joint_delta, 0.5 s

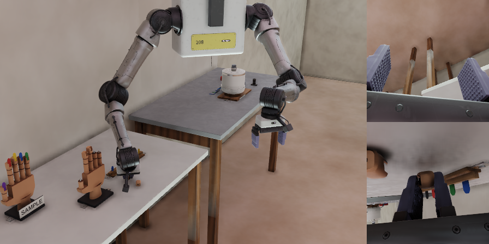R joints 4 38 -27 69 49 -101 10, 257 -433 815, -64 4 -77, -7 -100 0, 19. L joints 48 9 -51 74 40 -101 45, 576 53 1051, 0 0 -100, 0 -100 0, 94. Torso joints 563. Camera 1875 -636 1719, -89 25 -38, 27 96 0

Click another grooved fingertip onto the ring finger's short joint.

R351595650777543553650481
